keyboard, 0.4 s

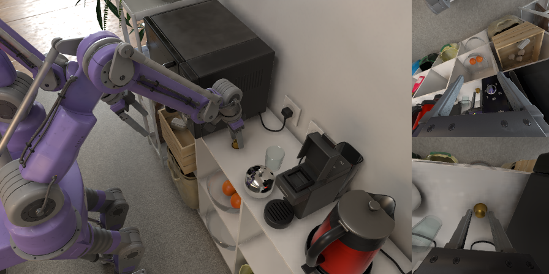R 89 878 746, 18 98 9, -46 0 89, 39. L -215 779 742, 46 88 6, -13 0 99, 80. Camera 1613, -2 75 66, 100 2 0

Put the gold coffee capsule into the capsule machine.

R> x6 L> x1
